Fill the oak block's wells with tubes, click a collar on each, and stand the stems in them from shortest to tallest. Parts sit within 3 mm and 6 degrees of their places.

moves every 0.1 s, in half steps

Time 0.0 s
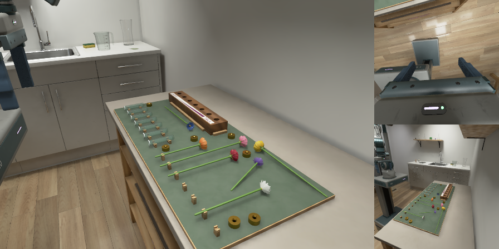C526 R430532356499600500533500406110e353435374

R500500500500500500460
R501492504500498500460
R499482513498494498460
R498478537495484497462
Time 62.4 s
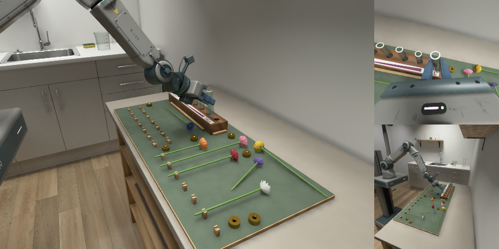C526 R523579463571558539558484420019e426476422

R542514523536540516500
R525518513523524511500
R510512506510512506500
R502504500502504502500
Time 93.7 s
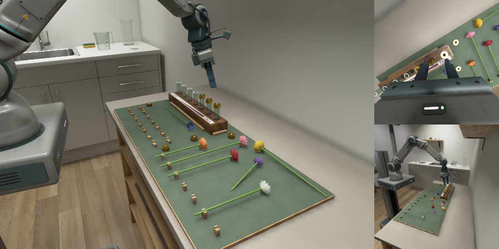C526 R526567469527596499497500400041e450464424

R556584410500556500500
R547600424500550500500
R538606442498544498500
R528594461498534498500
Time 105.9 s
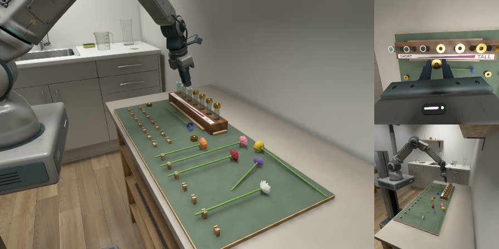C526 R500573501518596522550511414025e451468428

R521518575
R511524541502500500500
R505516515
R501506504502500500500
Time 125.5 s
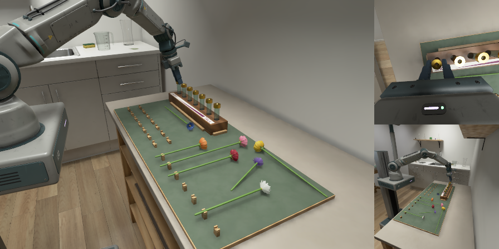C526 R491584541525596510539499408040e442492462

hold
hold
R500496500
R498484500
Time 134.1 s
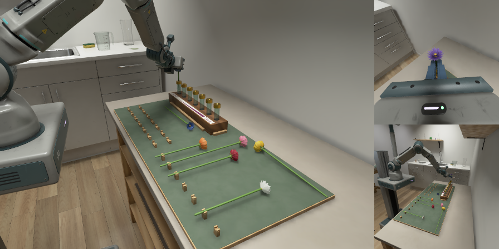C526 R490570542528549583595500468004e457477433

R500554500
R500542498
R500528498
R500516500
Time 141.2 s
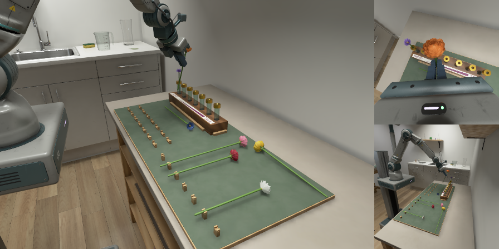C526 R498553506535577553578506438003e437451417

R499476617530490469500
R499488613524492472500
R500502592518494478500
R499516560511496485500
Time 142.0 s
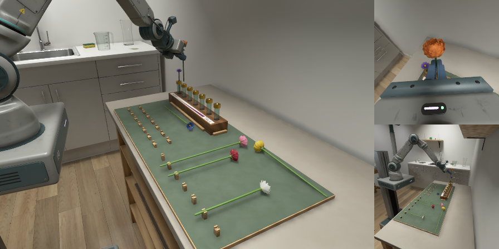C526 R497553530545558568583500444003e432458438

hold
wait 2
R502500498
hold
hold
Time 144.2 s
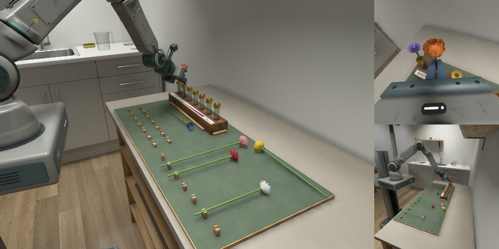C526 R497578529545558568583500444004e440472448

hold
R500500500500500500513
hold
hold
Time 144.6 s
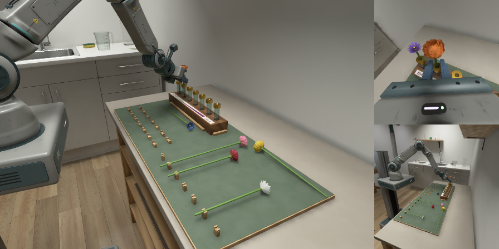C526 R497578529545558568583500444017e440472448

hold
R500498498
R493494489
R486488474
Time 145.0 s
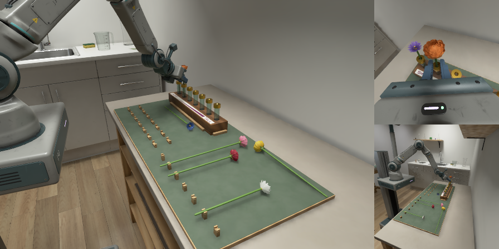C526 R496578528545558568583500444017e440471448

R482482447497502505500
R484480418492502510500
R498484388487504515500
R513492372482508520500
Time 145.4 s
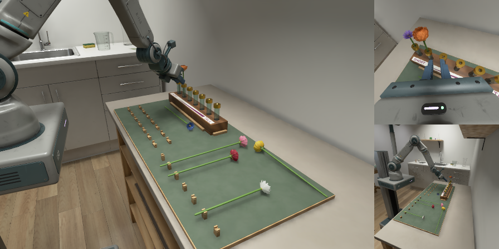C526 R494574508542566562581503442017e439462437

R523500372479508523500
R524504378479508523500
R526506386479508523500
R525506392479508525500
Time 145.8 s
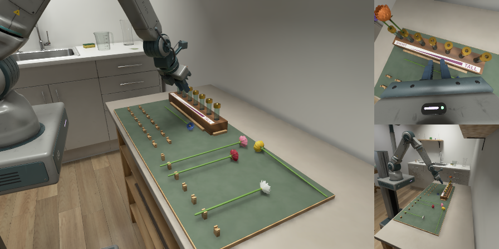C526 R499574483533581548576507436017e445456416

R529506391477508528500
R530510385476508528500
R532512378474510530500
R533512374471512533500
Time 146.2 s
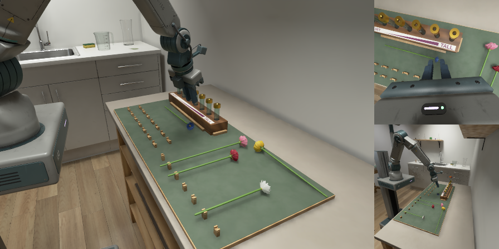C526 R506576458516594530570511429017e453460394

R537514371469512534500
R535516371469512536500
R535516371471512535500
R536516369471512533500e539548475
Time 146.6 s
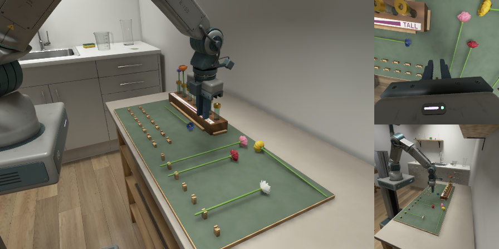C526 R514579430493599509560511421017e459466385

R536518369471512533500
R536522369471510533500
R537522371472510531500
R535524373472510529500
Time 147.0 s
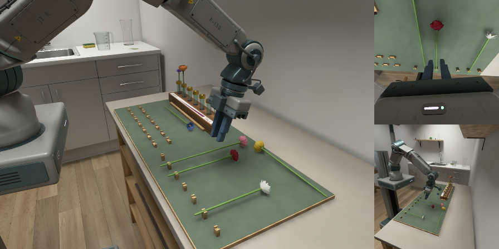C526 R521584402469595490551507415017e468479381

R535526373474508528500
R534530378477508526500
R530536385480508521500e537596483
R524538396483506516500
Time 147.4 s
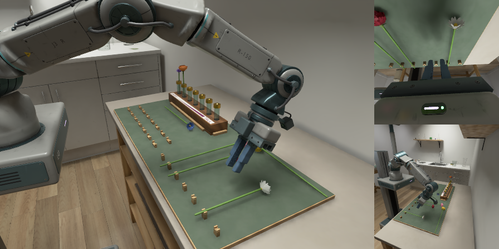C526 R528591376452585478545503411017e477498379

R516536423488502511500
R507530457492500508500
R502518483
R501506496498500500500
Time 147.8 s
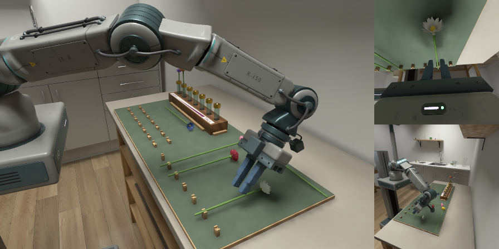C526 R530596368447581475544501410017e480511378

hold
hold
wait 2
R495514497
R491528496
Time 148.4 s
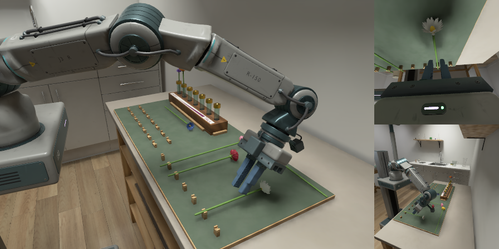C526 R529597367448581475544500410017e480511377

R488532494
R491528496
R493520497
R498514498
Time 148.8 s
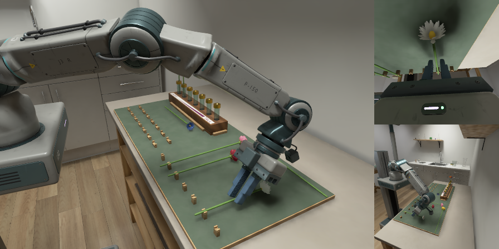C526 R527603366448581475544500410017e481513377

hold
R498502500
hold
hold
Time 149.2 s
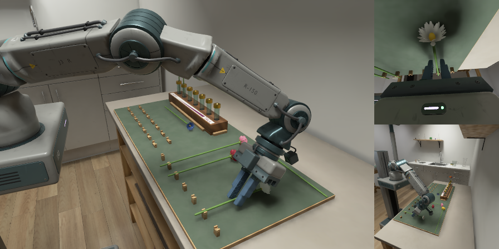C526 R527604366448581475544500410017e481513376

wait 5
R498500500500500500483
hold
hold
hold
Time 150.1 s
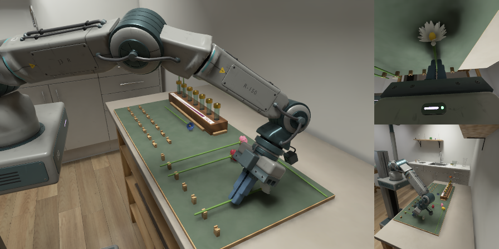C526 R527604366448581475544500410003e481513376

R500492502
R500480502502500498500
R498462517503500495500
R494444536508498492500
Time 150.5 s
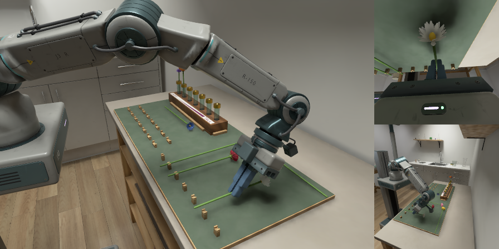C526 R527598369450583476544501410003e480508376

R490432564511496487500
R485430587516494482500
R482434604520492479500e458402505
R482438613521492477500e454410504
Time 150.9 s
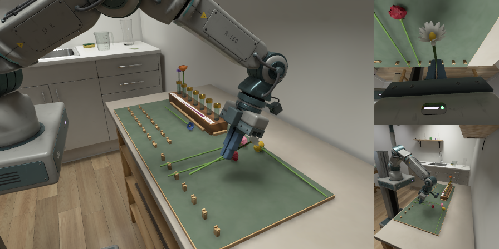C526 R523584388463592484550505413003e472487378

R482442615523492474500e452416505
R481446619526490472500e450422507
R480450621528490469500e450430507
R480454623528490469500
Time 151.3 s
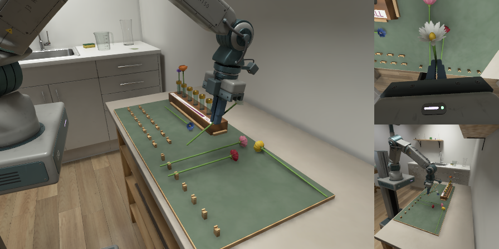C526 R519572414485599501557509419003e462470379

R480454623528490469500
R481456625529488467500
R481458625531488466500
R481462625531488466500
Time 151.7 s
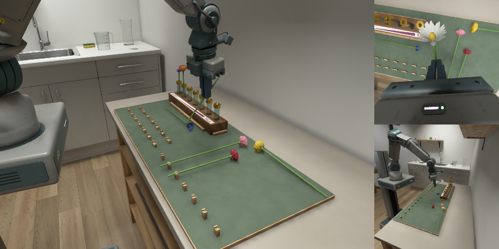C526 R515563441508597522566511426003e452459383

R483464627529488467500
R482466629529488467500
R480466630530488469500
R479470628528490469500
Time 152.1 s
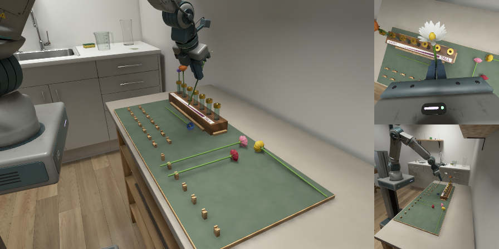C526 R511556469528586543575509434003e446454389

R481472625526490470500
R481476625524490472500
R481478619521492477500
R482484611520494479500
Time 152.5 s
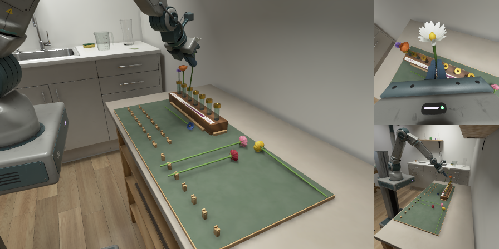C526 R507551492538573557580505440003e443452405

R482490604518494480500
R483498600515494482500
R488506583511496487500
R492516555508498492500
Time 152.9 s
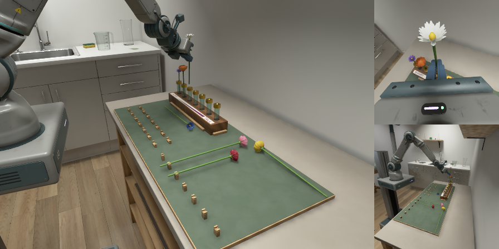C526 R504551513544560566583501444003e439455423

R496516528505498495500
hold
hold
hold
R500500500
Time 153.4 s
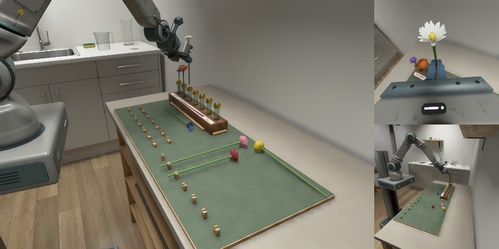C526 R503553517545558568583501444003e440457426

R500504500498500500509
R500512500
R500520500
R502528500500500498500
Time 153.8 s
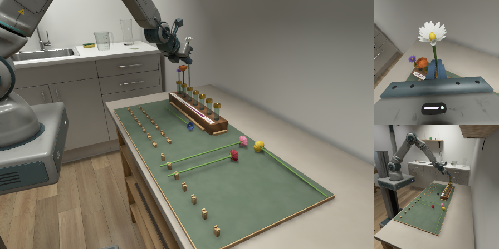C526 R503555517545559567583500444004e440458427

R500540500
R498552500
R500560500e517530531
R502564500e519534531
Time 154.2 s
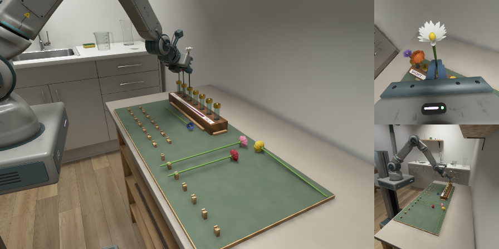C526 R503564517545558567583499444004e443463433

R500558500e518534527
R500548498
R500534498
R500522500
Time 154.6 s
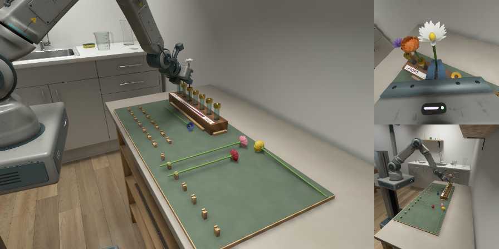C526 R503577517545558567583499444004e447469437

R500512500
hold
hold
hold
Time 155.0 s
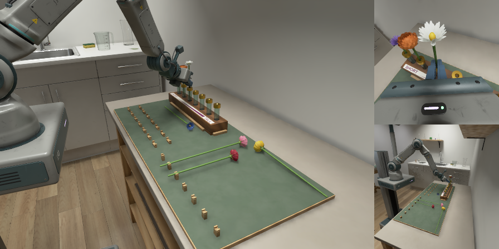C526 R503578517545558567583499444004e448470438

R500500500500500500513
hold
hold
hold
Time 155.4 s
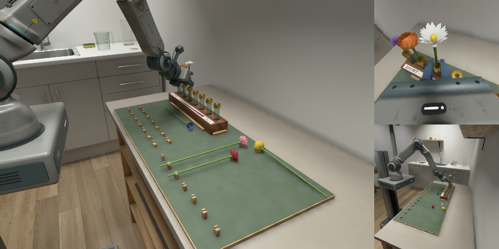C526 R503578517545558567583499444017e447470438

R497496495
R491490486
R483484463497502505500
R477478433492504510500
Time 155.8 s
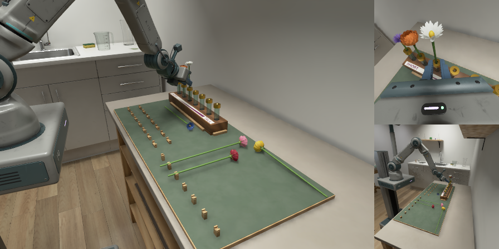C526 R501576511545561566583500444017e446467435

R479480406485506518500
R491488385477508528500
R504498380472510533500
R511504383471512533500
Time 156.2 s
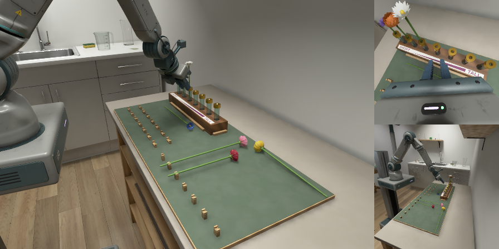C526 R499574488535578552578506438017e445457418

R514510388469512536500
R516512390466512538500
R520512387466512538500
R518514387466514540500
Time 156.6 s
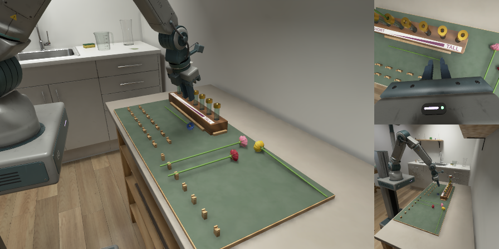C526 R502576467518593531571510430017e451458400

R518518387464514543500
R520520387462514543500
R521524385462514543500
R523526382462516543500
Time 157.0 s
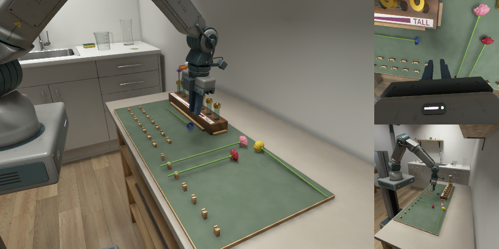C526 R507580439485599502558510419017e459466396

R524530380462514541500
R524534378464514539500
R521542381467512536500
R516548388472510531500
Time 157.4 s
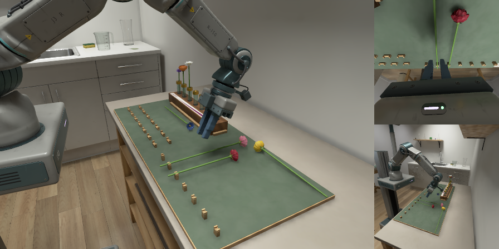C526 R511588413457588481547504412017e470481395

R511548411479508523500
R504540444485506516500
R498526474492502508500
R498512492
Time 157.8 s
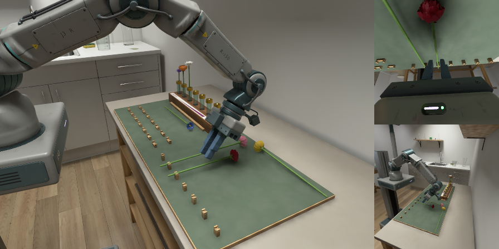C526 R512596403448581475544500410017e476494394

R500502498
hold
hold
R496514499
R491528496
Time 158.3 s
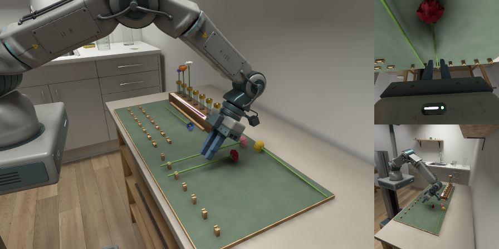C526 R512597402448581474544500410017e477494394

R491534496
R493530495
R493522497
R496514499
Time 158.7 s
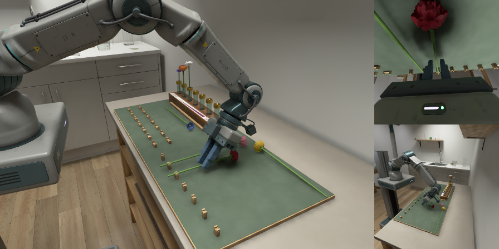C526 R510603402448581474544500410017e478497394

R498506498
hold
hold
hold
R500500500500500500483
